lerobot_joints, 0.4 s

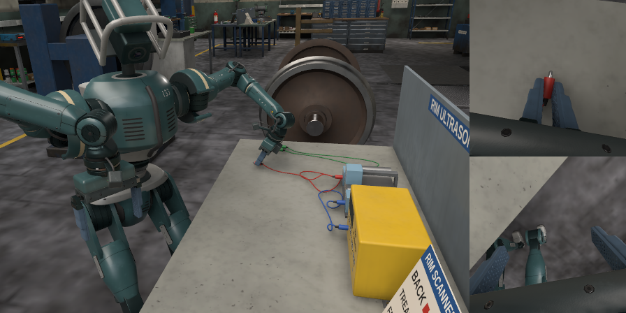R joints -29 129 31 117 -62 72 -138, 388 -284 203, 0 0 -100, 0 -100 0, 110. L joints 77 114 -107 117 -86 88 24, 116 482 23, -44 -19 -88, -39 92 0, 12. Torso joints 354. Base. Camera 1073 -591 633, -66 65 -38, 71 71 -2
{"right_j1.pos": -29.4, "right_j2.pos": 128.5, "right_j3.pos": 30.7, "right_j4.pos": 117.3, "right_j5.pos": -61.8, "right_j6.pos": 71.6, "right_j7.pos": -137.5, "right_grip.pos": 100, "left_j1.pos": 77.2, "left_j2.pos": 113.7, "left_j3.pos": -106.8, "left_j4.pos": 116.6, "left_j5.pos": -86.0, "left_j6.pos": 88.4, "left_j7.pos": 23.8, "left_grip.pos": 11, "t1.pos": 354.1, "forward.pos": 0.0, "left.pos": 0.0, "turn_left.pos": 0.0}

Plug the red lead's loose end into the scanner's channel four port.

{"right_j1.pos": -29.4, "right_j2.pos": 128.5, "right_j3.pos": 30.6, "right_j4.pos": 117.3, "right_j5.pos": -61.8, "right_j6.pos": 71.6, "right_j7.pos": -137.5, "right_grip.pos": 100, "left_j1.pos": 80.2, "left_j2.pos": 103.4, "left_j3.pos": -102.4, "left_j4.pos": 121.2, "left_j5.pos": -85.3, "left_j6.pos": 95.8, "left_j7.pos": 31.2, "left_grip.pos": 0, "t1.pos": 354.6, "forward.pos": 0.0, "left.pos": 0.0, "turn_left.pos": 0.0}
